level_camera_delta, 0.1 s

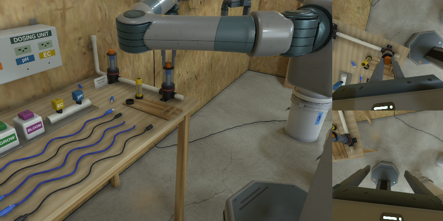R 293 257 1163, 0 100 0, 78 0 63, 128. L 14 352 1059, 0 100 0, 100 0 -9, 27. Base. Camera 1294, 1 48 88, 100 -1 0

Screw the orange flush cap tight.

R500500500500500500500 L500500499500498500511
